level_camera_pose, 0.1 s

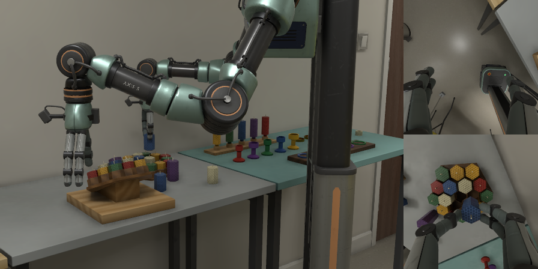R -186 475 2132, 0 100 0, -19 0 98, 29, tips 0 -23 145, 12 23 146, -12 23 147. L -257 360 1262, 0 100 0, 3 0 100, 126, tips 0 75 145, 12 -74 147, -12 -74 147. Base. Camera 608, 0 22 98, 100 -1 0
R453619783500600500481500598029t500500500i500500500m500500500 L436590565500600500503500600126t500500500i500500500m500500500 B500500500

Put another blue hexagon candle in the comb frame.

R451620784500600500480500598014t500508498i500494498m500492498
